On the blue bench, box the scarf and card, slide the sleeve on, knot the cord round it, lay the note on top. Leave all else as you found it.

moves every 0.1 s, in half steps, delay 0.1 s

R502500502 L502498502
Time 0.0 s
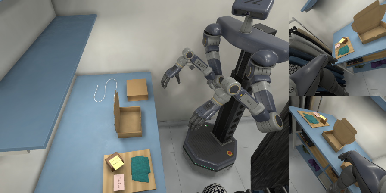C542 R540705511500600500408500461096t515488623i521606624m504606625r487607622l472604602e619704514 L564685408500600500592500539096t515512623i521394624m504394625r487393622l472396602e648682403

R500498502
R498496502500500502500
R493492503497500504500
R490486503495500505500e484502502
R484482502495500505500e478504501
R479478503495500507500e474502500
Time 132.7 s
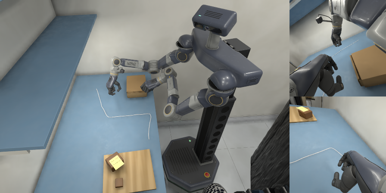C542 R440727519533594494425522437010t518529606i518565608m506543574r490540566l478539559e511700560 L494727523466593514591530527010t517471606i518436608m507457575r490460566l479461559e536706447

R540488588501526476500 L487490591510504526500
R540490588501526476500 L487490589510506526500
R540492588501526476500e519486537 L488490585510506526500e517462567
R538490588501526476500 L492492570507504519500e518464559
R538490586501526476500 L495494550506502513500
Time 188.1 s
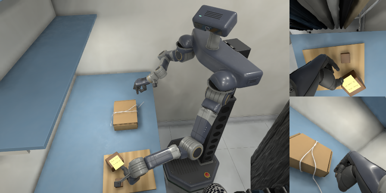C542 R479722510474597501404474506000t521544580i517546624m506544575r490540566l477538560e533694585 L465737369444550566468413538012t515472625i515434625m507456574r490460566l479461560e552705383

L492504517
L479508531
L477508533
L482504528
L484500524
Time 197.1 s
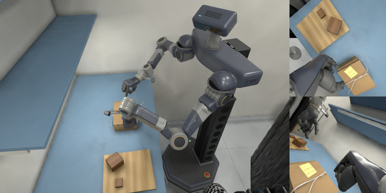C542 R461710491456582463437443447000t521544580i517547624m506544574r490540566l477538560e531671594 L466706434485555582490416554029t515483624i515423625m506456575r490460566l479461559e535696391

hold
hold
hold
hold
hold
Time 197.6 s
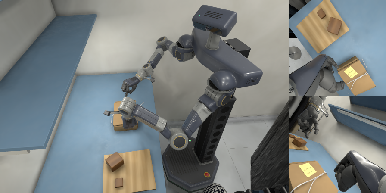C542 R461710491456582463437443447000t521544580i517546624m506544574r490540566l477538560e531670595 L466706434485554583490416554029t515483624i515423625m506456575r490460566l479461559e535696391

L502500498
hold
hold
hold
hold
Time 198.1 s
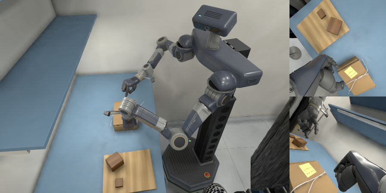C542 R461710491456582463437443447000t521544580i517546624m506544574r490540566l477538560e531670595 L465706434485554583490416554029t515483624i515423625m506456575r490460566l479461559e535696391

done
